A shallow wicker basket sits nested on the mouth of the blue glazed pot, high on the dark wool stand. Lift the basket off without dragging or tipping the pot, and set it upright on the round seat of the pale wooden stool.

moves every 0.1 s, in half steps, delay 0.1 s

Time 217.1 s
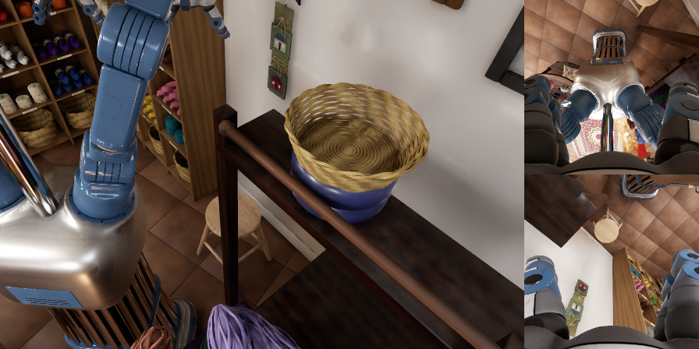C548 R464610462500600500400500506115t500428616i515570617m485570617e451581390 L389610470500600500600500494114t500572616i515429617m485429617e334575420

hold
R506500498500502498500t500505500i500494500m500494500 L498500500
R514502494498504498500t500511500i500488500m500488500 L496500500
R524504487498508496500t500511500 L492500500
R537506481498512492500t500510499i500490499m500490499 L490500500
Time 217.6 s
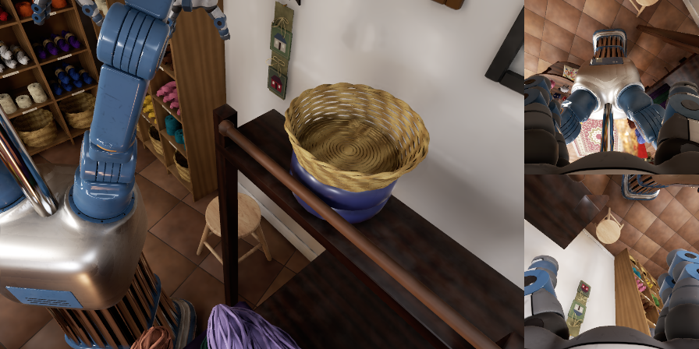C548 R466611461501600499400501509105t500435617i515563618m485563618e451581389 L389610470500600500600500494114t500572616i515429617m485429617e333575420

R551508476496516488500t500510499i500490499m500490499 L486498498
R561508470494520486500t500511500i500489500m500489500 L482498499
R571510466494522486500t500511500i500488500m500488500 L480500501
R577512464494524484500t500512500i500488500m500488500 L478500501
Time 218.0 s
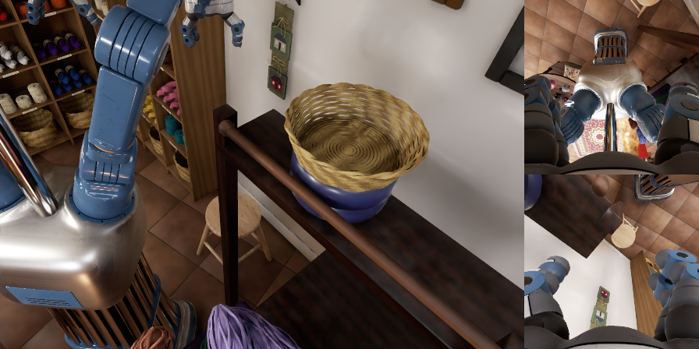C548 R478613455510599495403511522083t500446616i515551617m485551617e452581387 L385610470500600500600500494114t500572616i515429617m485429617e331575419

R581512464493526482500t500511500i500490500m500490500 L476500501
R581512464493526482500t500505500i500496500m500496500 L472500501
R581512462493524482500t500501500i500498500m500498500 L472498501
R581512462493524482500t500502500i500498500m500498500 L472498501
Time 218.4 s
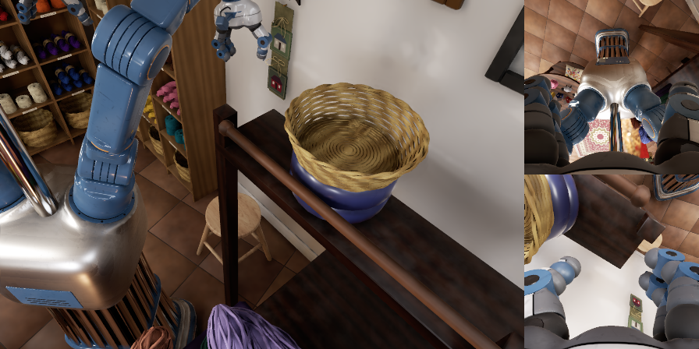C548 R497616447520597487411524539063t500456616i515542617m485542617e451581387 L379610471500600500600500494114t500572616i515429617m485429617e326575418

R579512464494524484500t500510498i500492499m500492499 L476500499
R575512468494524484500t500503500i500498500m500498500 L480500499
R565510472494522484500t500506499i500495499m500495499 L484500500
R553508476496516488500t500498500i500501500m500501500 L486500500
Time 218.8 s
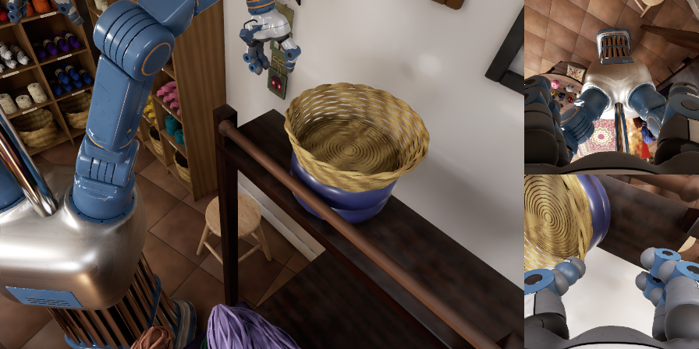C548 R514618439528593477424536553054t500461616i515538617m485538617e452581390 L374610471500600500600500494114t500572616i515429617m485429617e322576417

R539506481498512490500t500498500 L488500500
R528504485498508494500 L490498500
R516502492498504496500 L494498500
hold
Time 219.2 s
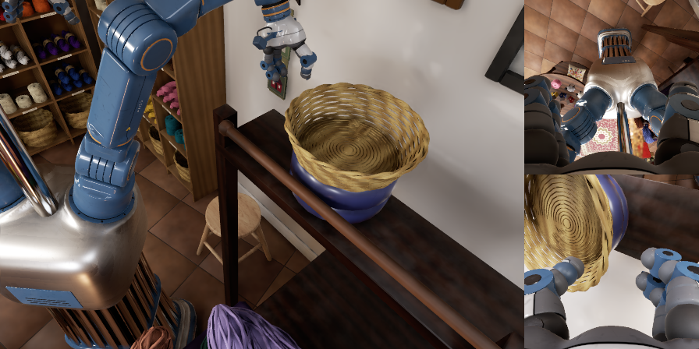C548 R522620435532591473431542559056t500460616i515539617m485539617e452581394 L372610471500600500600500494114t500572616i515429617m485429617e320576417

hold
hold
hold
R506510496t500503500i500497500m500497500
R514526492t500509500i500491500m500491500
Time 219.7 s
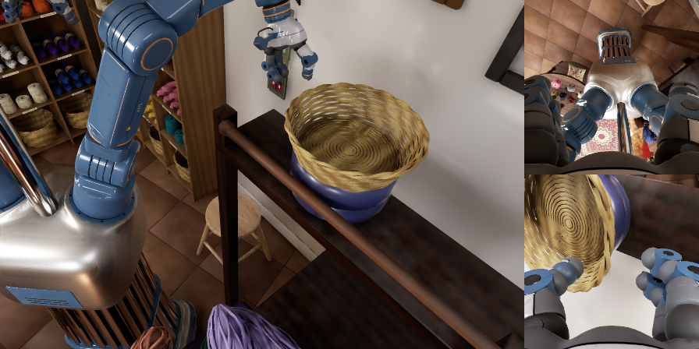C548 R522620435532590472431543559057t500459616i515539617m485539617e452581394 L372610471500600500600500494114t500572616i515429617m485429617e320576417

R524542487t500512500i500488500m500488500
R530556483t500512500i500488500m500488500
R529562479t500504500i500498500m500498500
R525562479t500507497i500494498m500494498
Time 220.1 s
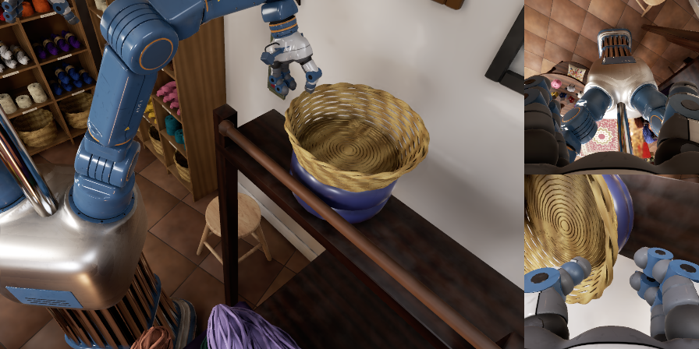C548 R527629433532590472431543559039t500469616i515530617m485530617e453581395 L372610471500600500600500494114t500572616i515429617m485429617e320576417

R518550483t500503500i500496500m500496500
R512536488t500504499i500496499m500496499
R506520494t500509497i500492498m500492498
Rt500501501i500498501m500498501
